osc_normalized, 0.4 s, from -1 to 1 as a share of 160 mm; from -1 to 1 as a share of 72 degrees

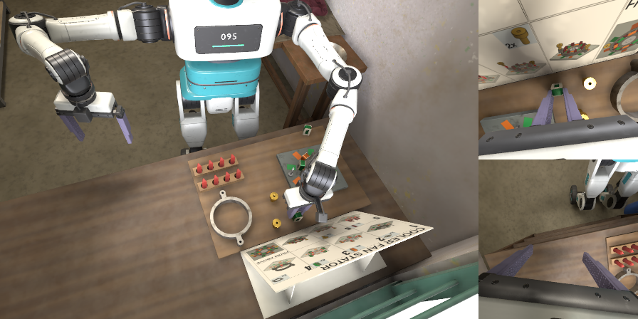R 359 -391 193, 0 0 -100, 17 98 0, 128. L 612 163 35, -1 0 -100, 10 -99 0, 25. Base. Camera 898 -137 900, -50 15 -85, 17 98 8

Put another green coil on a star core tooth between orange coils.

[0.000, 0.000, 0.000, 0.000, 0.000, 0.000, -1.00, -0.209, 0.307, 0.334, -0.003, -0.003, -0.454, 1.00, 0.000, 0.000, 0.000]
